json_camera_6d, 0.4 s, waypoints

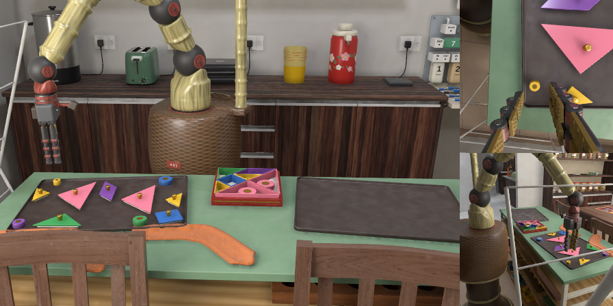R -567 6 1559, 1 93 36, 13 36 -93, 39. Base. Camera 675, 0 -93 -36
{"arm": {"position": [-0.567, 0.006, 1.559], "rotation": [0.992, -0.054, 0.117, 0.129, 0.356, -0.926], "gripper": 0.039}, "base": [0.000, 0.000, 0.000]}

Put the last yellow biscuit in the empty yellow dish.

{"arm": {"position": [-0.576, 0.050, 1.579], "rotation": [0.991, -0.062, 0.122, 0.136, 0.356, -0.924], "gripper": 0.039}, "base": [0.000, 0.000, 0.000]}
